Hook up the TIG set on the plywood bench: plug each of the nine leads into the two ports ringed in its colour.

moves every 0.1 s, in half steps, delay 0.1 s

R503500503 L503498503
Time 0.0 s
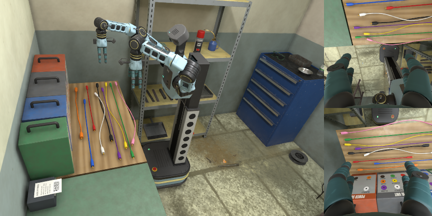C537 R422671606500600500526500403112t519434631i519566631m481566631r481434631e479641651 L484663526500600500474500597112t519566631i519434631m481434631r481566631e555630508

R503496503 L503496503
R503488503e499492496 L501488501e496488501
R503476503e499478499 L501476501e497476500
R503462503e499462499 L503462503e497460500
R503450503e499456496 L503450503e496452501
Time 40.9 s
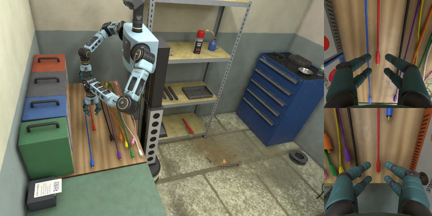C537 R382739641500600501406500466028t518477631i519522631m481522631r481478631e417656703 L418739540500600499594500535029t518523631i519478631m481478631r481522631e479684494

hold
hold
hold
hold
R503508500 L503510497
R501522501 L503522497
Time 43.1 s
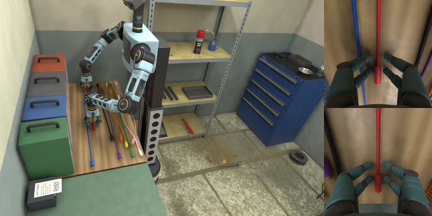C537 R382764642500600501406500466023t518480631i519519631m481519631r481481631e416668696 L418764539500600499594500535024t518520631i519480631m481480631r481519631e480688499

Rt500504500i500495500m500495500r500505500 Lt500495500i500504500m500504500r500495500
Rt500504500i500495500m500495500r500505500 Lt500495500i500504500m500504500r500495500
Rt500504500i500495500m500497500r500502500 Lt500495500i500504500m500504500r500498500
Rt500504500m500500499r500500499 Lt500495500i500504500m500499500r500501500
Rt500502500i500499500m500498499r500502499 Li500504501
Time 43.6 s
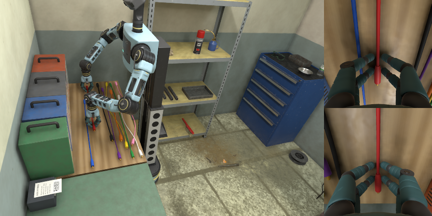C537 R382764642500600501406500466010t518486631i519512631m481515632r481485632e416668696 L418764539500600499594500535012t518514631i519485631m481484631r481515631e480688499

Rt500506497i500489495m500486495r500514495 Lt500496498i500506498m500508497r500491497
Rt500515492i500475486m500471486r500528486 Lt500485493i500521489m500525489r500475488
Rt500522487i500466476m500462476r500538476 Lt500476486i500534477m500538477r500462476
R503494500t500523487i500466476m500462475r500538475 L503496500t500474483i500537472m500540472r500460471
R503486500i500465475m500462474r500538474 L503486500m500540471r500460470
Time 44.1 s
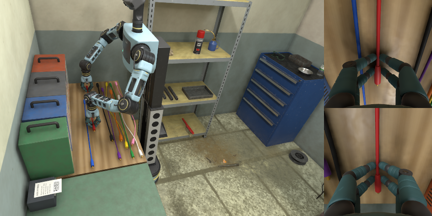C537 R382764642500600501406500466004t518489630i519509630m481512631r481486631e416668696 L418764539500600499594500535004t518510630i519489630m481486630r481513631e480688499

R503472497t500524486i500465474m500462473r500539473 L501472501t500478487i500531479m500534479r500466478
R503456494i500464473 L501456504t500484492i500524487m500527486r500473486
R504450493t500525485m500461472r500540472 L500452506t500488494i500518491m500521490r500479490
R503456494i500463472m500460471r500540471 L500458506t500486493i500520489m500523489r500477488
R504472496t500526484i500462471m500460470r500541470 L500472503t500483492i500524486m500527486r500472485
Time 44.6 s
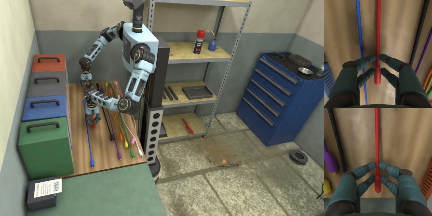C537 R382757641499600501406500466004t518489630i519509630m481512631r481487631e416665698 L418758539500600499594500535004t518510630i519490630m481486631r481513631e480687498

Lt500488495i500518491m500521491r500478490
L501494501
Lt500488494m500521490
hold
hold
R504488493500496500500 L503490497501504501500
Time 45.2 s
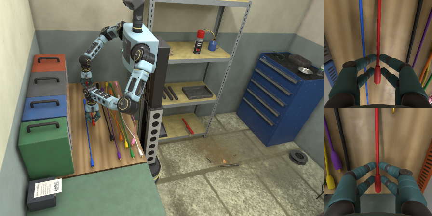C537 R382754641500600501406500466004t518489630i519509630m481512631r481487631e416663699 L418754540500600499594500535004t518510630i519489630m481486631r481513631e480687497

R508472482499490501500 L503480497501510501500
R514448465496480501500e490484501 L503458494501518504500
R522426447494468503500 L505438490501526504500
R528408427494458503500 L506416489503536506500
R534404413493450504500 L506404486503544506500t500485493i500522488m500526487r500474487
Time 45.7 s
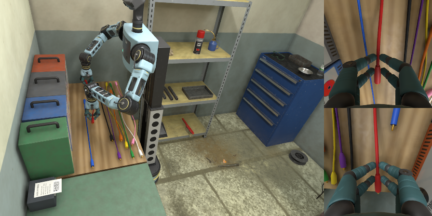C537 R384744634498600499412498453004t518489630i519509630m481512631r481487631e415661699 L418746539498600500597502523004t518510630i519490630m481486631r481513631e481684494

R541412397493444504500 L508408482504552507500t500482491i500526485m500530484r500471483
R544430386491438503500 L509424478503558509500t500479488i500530481m500533480r500467479
R547452374490434504500 L511448476503564509500t500477486i500533477m500537476r500464475
R549472367490434504500 L511468476504566510500t500474484i500536473m500540472r500461471
R552488365490434504500e458546399 L511484476504566510500t500473483i500537472m500541470r500460470
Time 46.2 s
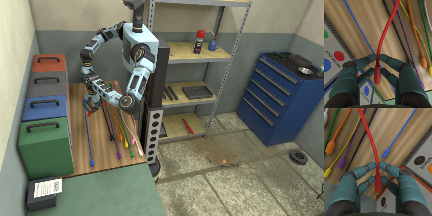C537 R393728609498600491442492419004t518489630i519509630m481512631r481487631e408665691 L420729535492600504598509480004t518510630i519490630m481486631r481512631e483675485

R552496365490434504500 L511494476504566510500
R552506365488436505500 L509504475504566510500
R551514367488438505500 L509514475504568510500
R550528369488440505500 L511526474504566510500
R547540372490444504500 L509540475504566510500
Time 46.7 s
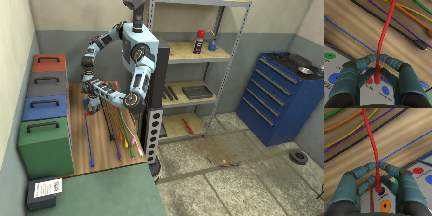C537 R404729579501599484488484402004t519489630i519509630m481512631r481487631e401675667 L421729529489599512574517434004t518510630i519490630m481486631r481512631e490668479

R543552376490446504500 L502558470504564510500
R537558381491452503500 L493570469503558509500
R514560397493460504500 L477568469501544507500
R489556418494472503500 L466556475500530506500
R469542447494484503500 L465536483500516503500
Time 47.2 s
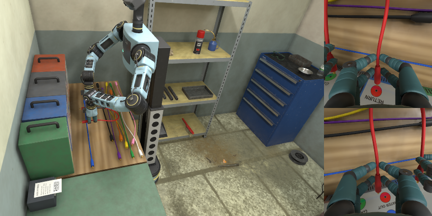C537 R411741551506598480526479406004t519489630i519509630m481512631r481487631e403680641 L419743522490597520538522410004t518510630i519490630m481486631r481512631e492668479

R468528472 L472518491
R476514492 L485506498
Lt500475485i500535475m500538474r500462473
Lt500481490i500528483m500531482r500469482
R500500503 L501498501t500486493i500520489m500523488r500477488
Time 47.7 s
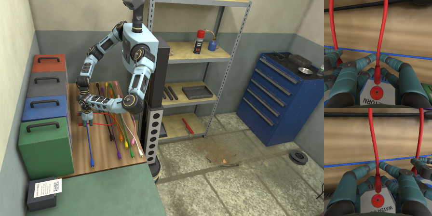C537 R406746546506597479531478408004t519489630i519509630m481512631r481487631e404680633 L415747520490597520534523409004t518510630i519490630m481486631r481512631e488670481

Lt500488494i500518491m500521490r500479490
R499500501 L499500501
R492500500 L492500500499500501500
R483500497 L483500497
R473502495 L473498495
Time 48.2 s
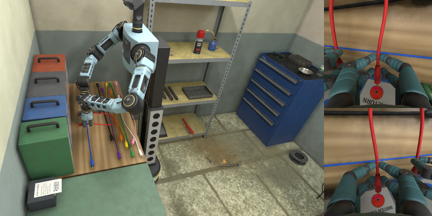C537 R405747545506597478531478407004t519489630i519509630m481512631r481487631e405680633 L414747520490597520534522409004t518510630i519490630m481486631r481513631e487671481

R469502493501500501500 L468498492499500501500
R472500493 L471498492
R476500495 L478500494
R483498497 L483500497499500501500
R487498498 L486498497
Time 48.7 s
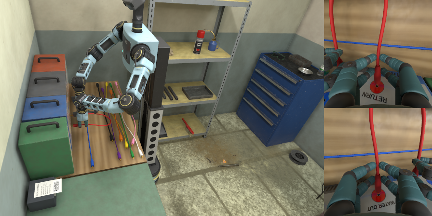C537 R399747544505598479531479407004t519489630i519509630m481512631r481487631e404678630 L407747518489597520533522408004t518510630i519490630m481486631r481513631e483672483

R493498498 L486496497
L483498497t500486494i500520490m500524489r500477488
L479498495t500483491i500524486m500528485r500473484
L475498493t500481490i500528483m500532482r500469481e479498503
L476500492t500478487i500531479m500535478r500465477
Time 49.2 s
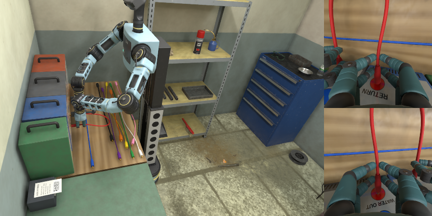C537 R398747543505598479531479407004t519489630i519509630m481512631r481487631e404678629 L405747517489598519533522408004t518510630i519490630m481486631r481512631e481673484

R497500503 L472498491t500476486i500534476m500538474r500463474
R492500500 L473498492t500473483i500537472m500541470r500460470
R485502498
R480502494 L490498498
R475500493 L497498500
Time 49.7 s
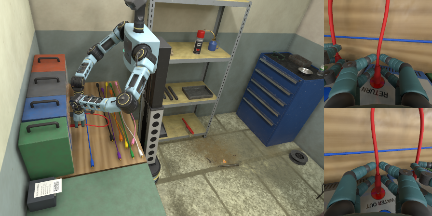C537 R398747543505598479531479407004t519489630i519509630m481512631r481487631e404678628 L403747516490598519533522408004t518510630i519490630m481486631r481512631e478672484

R471500492
R471500492 L496500501
hold
hold
R489500500499500501500e494492500 L496500501
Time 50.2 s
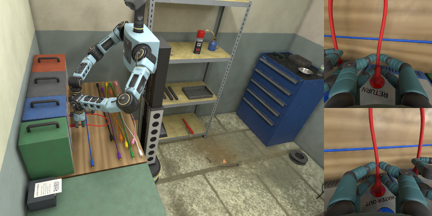C537 R395747542506598480531479407004t519489630i519509630m481512631r481487631e405677626 L404747516489598519533522408004t518510630i519490630m481486631r481512631e479672484

R496500501 L499500501
R500500503 L501500501
R504498504 L503500503
hold
hold
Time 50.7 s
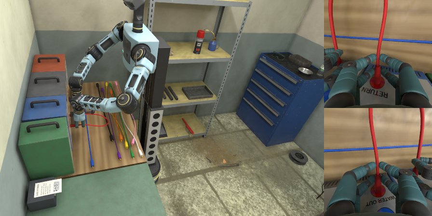C537 R395747542505598479531478407004t519489630i519509630m481512631r481487631e404676627 L404747516489598519533522408004t518510630i519490630m481486631r481512631e480672484

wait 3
R504498504
R503498506
hold
hold
R500498503 L499498501
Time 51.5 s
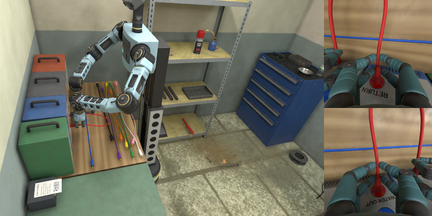C537 R395747542505598479531478408004t519489630i519509630m481512631r481487631e404676628 L404747516489597519533522408004t518510630i519490630m481486631r481512631e480672483

R497498503t500525484i500463471 L494498500t500474484m500540471
Rt500518490i500472482m500469481r500531481 Lt500482490i500528482m500531481r500470481
Rt500502498i500494496m500491495r500510495 L497500500t500499498i500507496m500510495r500491495
R500498503t500490501i500511501m500508500r500493500 L499500501t500511501i500490501m500494500r500508500
R501496504t500488501i500515501m500510500r500490500 L500496503t500513501i500486501m500491500r500511500
R504486504t500488502i500516501m500510500r500489500 L503486503t500513502i500485502m500491501r500511501
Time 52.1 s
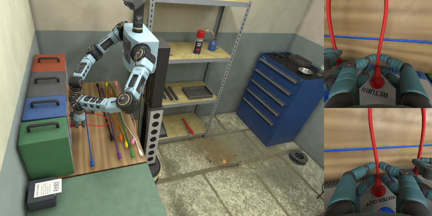C537 R395747542506598479531478407007t518487629i519510630m481515631r481486631e404676628 L403747516489598519533522408007t518512629i519489630m481484631r481514630e480672484

R507472507t500495501i500508501r500494501 L507470502t500505501i500493501m500494501r500507501
R514448517501506499500t500499500i500502500m500502500r500498500 L520448498499494499500m500499500r500502500
R521434535503516497500t500501500r500501500 L539432489497484497500t500499500
R533446565506538497500m500499500r500501500 L568444470497464494500r500499500
R538470593507558496500 L590470449497446491500
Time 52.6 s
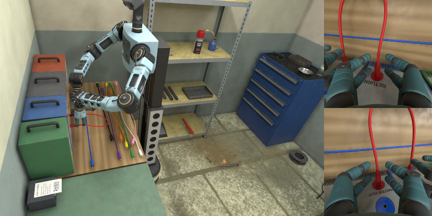C537 R397739545505598479527479406030t518477631i519523631m481523631r481477631e401675632 L406739515489598518537521409030t518523631i519477631m481477631r481523631e483668481

R528490600509572495500 L586490434498430489500
R508498594510578493500 L569498425496424487500
R489504582512580492500 L544502421496420487500
R475506573512580492500 L527504417496420487500
R469506570513580493500e504504540 L519504417496420487500
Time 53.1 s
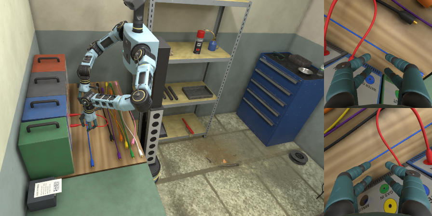C537 R400735564499599485476485404030t518477631i519523631m481523631r481477631e401679649 L422736501489599510578515439030t518523631i519477631m481477631r481523631e499659475

R468506568513578493500 L517504419496422487500
R471506571512578495500 L521504417495422488500
R473508574512578495500 L524506415495422488500
R477510578512576495500 L530508415495426488500
R480510579510570496500 L534508419496432490500
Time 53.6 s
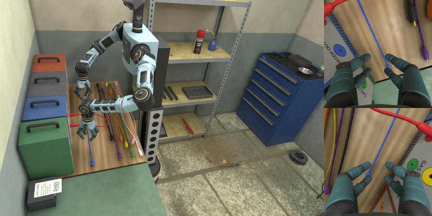C537 R393737580498600495424495435030t518477631i519523631m481523631r481477631e403680659 L426737481495600502600505496030t518523631i519477631m481477631r481523631e501656474

R486510565507554496500 L531508436496450493500
R493508548506536497500 L524506458496468496500
R498504527 L513502479497484497500
R498500513
R500500506500502500500
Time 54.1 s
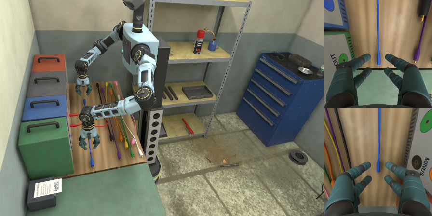C537 R390739592500600501405500468030t518477631i519523631m481523631r481477631e406681667 L432739468500600499595500532030t518523631i519477631m481477631r481523631e503655474

hold
hold
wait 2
R501500501 L501498504
R500500500
hold
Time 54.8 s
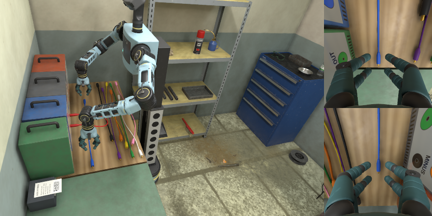C537 R390739593500600501405500469030t518477631i519523631m481523631r481477631e406681667 L432739467501600499595500532030t518523631i519477631m481477631r481523631e503655474

hold
hold
R500510503 L501508501
R500522503 L501522501500498500500
R498546504 L503546500
R498568504500502500500 L504566499
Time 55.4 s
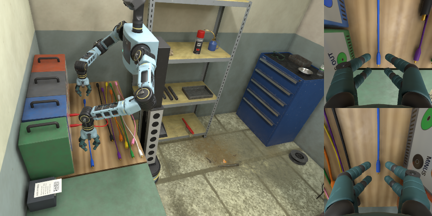C537 R390741593500600501405500469030t518477631i519523631m481523631r481477631e406681667 L432741467501600499595500532030t518523631i519477631m481477631r481523631e503656474

R498584504 L506582497499498501500e478536512
R498588504499502501500 L506588497
R500574506 L504574499
R501556504 L504556502
R503538503 L503538503
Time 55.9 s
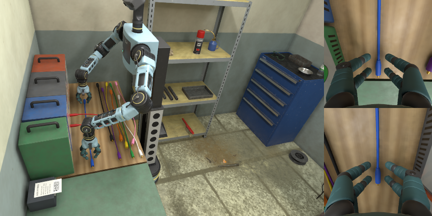C537 R389758593500600501405500470030t518477631i519523631m481523631r481477631e410685664 L433758466501600499594500534030t518523631i519477631m481477631r481523631e498664477

R503528503 L503524503
L501512501
R500506503 L500504503
L500500503
hold
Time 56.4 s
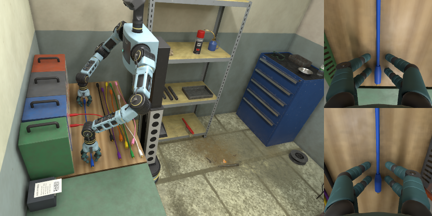C537 R389764593500600501405500470030t518477631i519523631m481523631r481477631e411687663 L433764466500600499594500534030t518523631i519477631m481477631r481523631e497667478

Rt500505500i500495500m500496500r500505500 Lt500495500i500505500m500505500r500495500
hold
Rt500505500m500496500r500505500 Lt500495500i500506500m500505500r500495500
Rt500505500i500495500m500496500r500505500 Lt500495500i500506500m500505500r500495500
Rt500505500m500496500r500505500 Lt500495500i500505500m500505500r500495500
Rt500505500i500496500m500496500r500505500 Lt500494500i500505500m500505500r500495500
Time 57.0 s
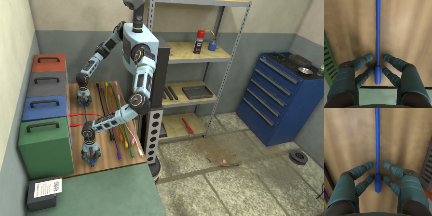C537 R389764593500600500405500470019t518483631i519518631m481518631r481483631e411687663 L433764466500600499594500534019t518518631i519483631m481483631r481517631e496667478

Rt500505500i500496500m500496500r500505500 Lt500494500i500505500m500502500r500497500
Rt500504500i500496500m500501500r500500499 Lt500495498i500508497m500509497r500491497
Ri500496500m500501500 Lt500486492i500523487m500525487r500475487
Rt500509496i500486494m500484494r500517493 Lt500476485i500536475m500539474r500461474
Rt500518490i500473485m500469485r500531484 Lt500477487i500533478m500537476r500462476
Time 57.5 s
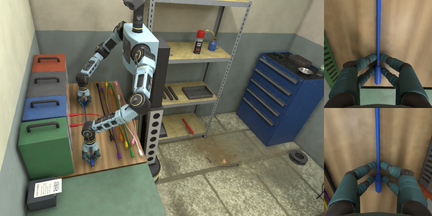C537 R389764593500600501405500470006t518490631i519512631m481517631r481485631e411687663 L433764466500600499594500534005t518511630i519490630m481486631r481514631e496667478

Rt500521487i500469480m500466480r500534480 Lt500480490i500528483m500532482r500468481
R501498501t500523486i500467477m500464477r500536477 Lt500486494i500520490m500523489r500476488
R501490501t500525484i500464474m500461474r500538473 L501490504t500487495i500519491m500522490r500478490
R503480500t500526483i500463473m500460472r500539472e490490501 L501480504
R503464497t500527483i500463472m500460471r500539471 L500462506
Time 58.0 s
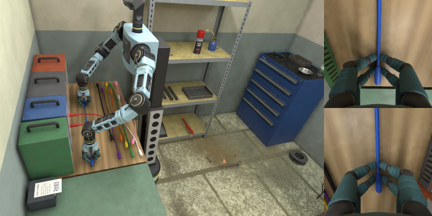C537 R389764593500600501405500470004t519490630i519511630m481514631r481489630e411687663 L433764466500600499594500534004t518511630i519490630m481487631r481513631e497667478

R504452496m500459471 L500450508r500477489
R504454496 L500452508
R503464497 L500464508
R500480500 L500480506
L500490503
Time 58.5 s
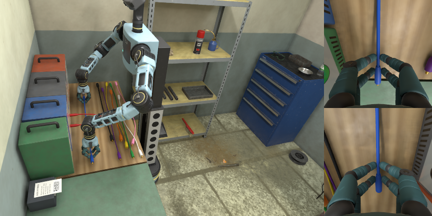C537 R390755592500600500405500470004t519490630i519511630m481514631r481488630e409684664 L433755467500600498594501534004t518511630i519490630m481487631r481513631e499662476

hold
hold
R503498503
hold
hold
hold
